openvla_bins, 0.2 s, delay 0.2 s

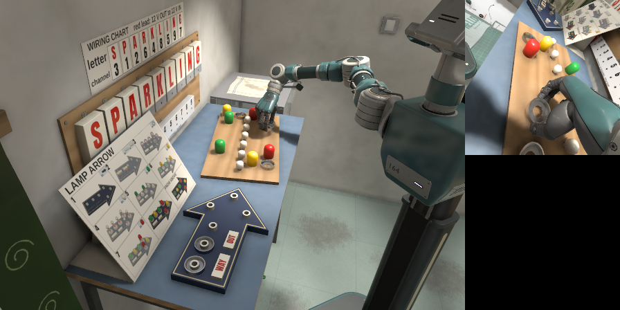R 150 -127 1481, -4 83 55, -53 45 -72, 47, tips 15 14 124, 24 76 125, 7 76 125, -10 40 58, -21 40 53. Base. Camera 758, 3 -83 -55

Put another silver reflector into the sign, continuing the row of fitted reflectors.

115 142 95 126 134 132 85 128 128 128 128 128 128 128 128 128 127 129 128 128 128 128 128 128 128
